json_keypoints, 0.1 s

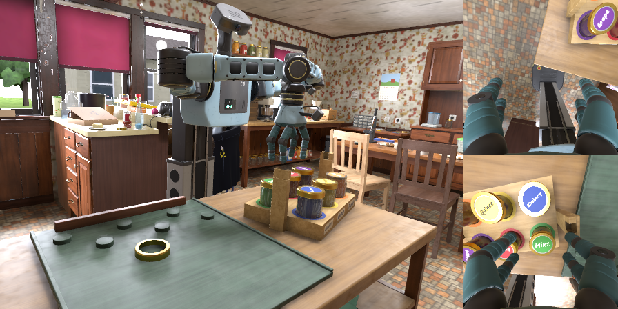R 497 -282 190, 1 0 -100, -16 -99 -1, 72, tips 19 -44 131, 19 44 131, -19 44 131, -19 -44 131. L 320 102 258, 0 0 -100, 0 -100 0, 112, tips 19 66 131, 19 -66 131, -19 -66 131, -19 66 131. Base. Camera 835 -1031 340, -56 81 -19, 81 58 5
{"right": {"points": [495.6, -282.8, 309.6, 504.2, -236.7, 190.0, 489.3, -327.7, 189.4], "thumb": [19.0, -44.5, 131.0], "index": [18.6, 44.0, 131.1], "middle": [-18.6, 44.2, 131.2], "ring": [-18.6, -44.5, 131.2]}, "left": {"points": [319.9, 102.0, 378.2, 319.6, 36.2, 258.2, 319.6, 167.9, 258.2], "thumb": [18.6, 66.1, 131.0], "index": [18.6, -66.1, 131.1], "middle": [-18.6, -66.1, 131.0], "ring": [-18.6, 66.1, 131.0]}, "base": [0.0, 0.0, 0.000]}

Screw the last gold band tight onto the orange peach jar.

{"right": {"points": [474.7, -348.3, 307.2, 475.5, -301.7, 187.3, 474.1, -394.5, 187.1], "thumb": [19.0, -44.7, 130.9], "index": [18.6, 44.3, 131.1], "middle": [-18.6, 44.5, 131.2], "ring": [-18.6, -45.1, 131.2]}, "left": {"points": [319.9, 101.7, 378.2, 319.6, 35.9, 258.2, 319.7, 167.6, 258.3]}}
